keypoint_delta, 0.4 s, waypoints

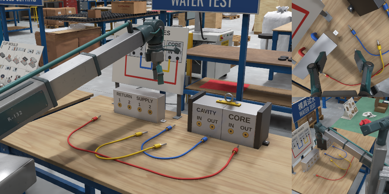R 52 396 1413, 9 100 2, 21 0 -98, 69. Base. Camera 610, 0 32 95, 100 1 0

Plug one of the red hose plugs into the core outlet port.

R571538413492498499527498522 B499500500
